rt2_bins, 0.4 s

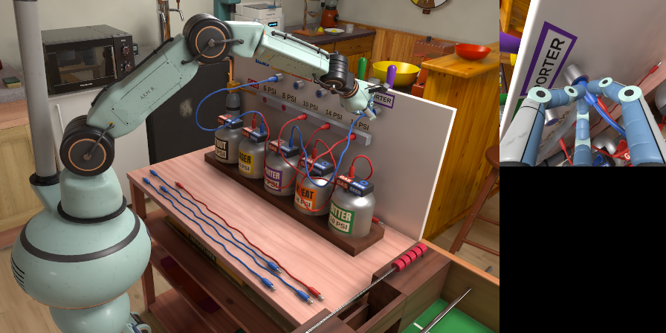R 761 -231 387, 79 4 -61, -61 -3 -79, 7, tips 0 -4 141, 12 8 144, -13 7 144. Base. Camera -305 -945 844, 57 68 -47, 78 -63 3

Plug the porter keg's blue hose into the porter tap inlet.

0 118 128 130 128 128 128 231 128 114 136 153 142 145 103 142 144 128 128 128
